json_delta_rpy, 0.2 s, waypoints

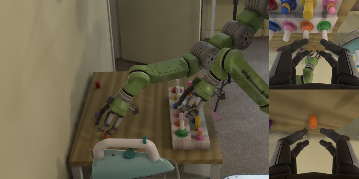R 747 160 61, 60 18 -78, -29 96 0, 29, tips 19 -23 146, 18 22 146, -18 23 146, -18 -22 146. L 429 160 140, 61 -2 -80, 3 100 0, 29, tips 18 23 146, 18 -23 147, -18 -22 147, -18 22 147. Base. Camera 530 1343 946, 6 -85 -52, -100 -4 -5

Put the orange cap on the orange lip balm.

{"right": {"position": {"x": 0.0, "y": -0.2, "z": 0.0}, "thumb": {"thumb_x": 0.0, "thumb_y": -0.1, "thumb_z": 0.0}, "index": {"index_x": 0.0, "index_y": -0.8, "index_z": -0.1}, "middle": {"middle_x": 0.0, "middle_y": 0.1, "middle_z": -0.1}, "ring": {"ring_x": 0.0, "ring_y": -0.1, "ring_z": -0.1}}, "left": {"position": {"x": 3.4, "y": 0.0, "z": 0.5}, "rotation": {"roll": -0.1, "pitch": -1.4, "yaw": -1.9}, "grip": 0.24, "thumb": {"thumb_x": 0.0, "thumb_y": 0.1, "thumb_z": 0.0}, "index": {"index_x": 0.0, "index_y": 0.1, "index_z": 0.0}, "middle": {"middle_x": 0.0, "middle_y": -0.3, "middle_z": 0.1}, "ring": {"ring_x": 0.0, "ring_y": 0.3, "ring_z": 0.1}}, "base": {"forward": -0.1, "left": 0.2, "turn_left": 0.0}}
